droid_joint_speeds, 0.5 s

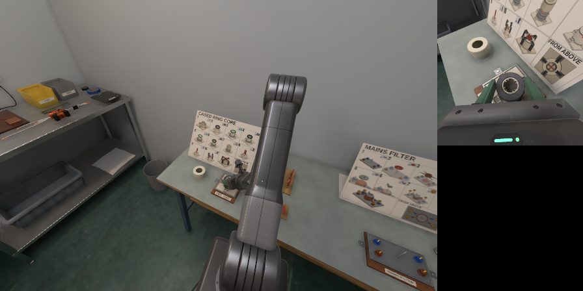R joints -1 58 108 119 39 17, 488 161 64, 48 56 -68, 76 -65 0, 62. Torso joints 538. Base. Camera -87 28 790, 73 25 -64, 32 -95 0

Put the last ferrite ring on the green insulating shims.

[0.00, 0.02, -0.01, 0.00, 0.00, -0.01, 0.30, 0.000, 0.000, 0.000, 0.000]
